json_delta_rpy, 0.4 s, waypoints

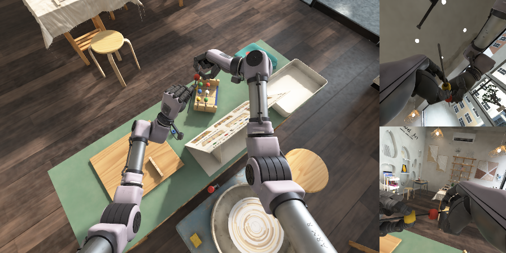R 700 -28 324, 2 67 -75, 71 52 48, 0, tips 14 36 108, 21 53 109, 5 44 69, -11 40 61, -27 39 55. L 624 -10 329, 75 -65 12, 14 -3 -99, 9, tips 15 -28 124, 21 -58 125, 5 -45 63, -12 -43 56, -28 -40 51. Base. Head 0 65. Camera 221 0 857, 43 0 -90, 0 -100 0

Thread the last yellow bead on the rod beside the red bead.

{"right": {"position": {"x": -0.1, "y": 0.2, "z": 0.0}, "grip": 0.06, "thumb": {"thumb_x": 1.0, "thumb_y": -5.1, "thumb_z": 0.0}, "index": {"index_x": 0.9, "index_y": 7.5, "index_z": 0.0}, "middle": {"middle_x": 0.0, "middle_y": 0.0, "middle_z": 3.6}, "ring": {"ring_x": 0.0, "ring_y": -0.1, "ring_z": 4.7}, "little": {"little_x": 0.1, "little_y": -1.3, "little_z": 4.0}}, "left": {"position": {"x": -0.1, "y": 0.2, "z": 0.1}, "grip": 0.00, "thumb": {"thumb_x": 2.5, "thumb_y": -11.2, "thumb_z": -2.7}, "index": {"index_x": -0.9, "index_y": 9.6, "index_z": -3.3}, "middle": {"middle_x": 0.0, "middle_y": 0.0, "middle_z": -0.6}, "ring": {"ring_x": 0.2, "ring_y": 0.2, "ring_z": 0.3}, "little": {"little_x": 0.2, "little_y": -0.1, "little_z": -0.1}}, "base": {"forward": 0.0, "left": 0.3, "turn_left": 0.0}}
